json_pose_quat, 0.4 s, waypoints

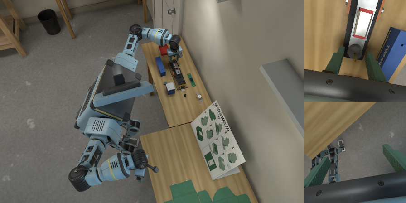R 349 -421 270, 0 0 -100, 0 -100 0, 110. L 382 540 100, 1 0 -100, -89 -45 0, 44. Base. Camera 535 -773 1645, -14 50 -86, 98 20 -4
{"right": {"position": [0.349, -0.421, 0.270], "rotation": [0.001, -1.000, 0.000, 0.000], "gripper": 0.110}, "left": {"position": [0.382, 0.540, 0.100], "rotation": [0.001, -0.852, 0.524, -0.002], "gripper": 0.044}, "base": [0.000, 0.000, 0.000]}

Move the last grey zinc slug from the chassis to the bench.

{"right": {"rotation": [0.000, -1.000, 0.000, 0.000]}, "left": {"position": [0.382, 0.540, 0.090], "rotation": [0.002, -0.852, 0.523, -0.002]}}
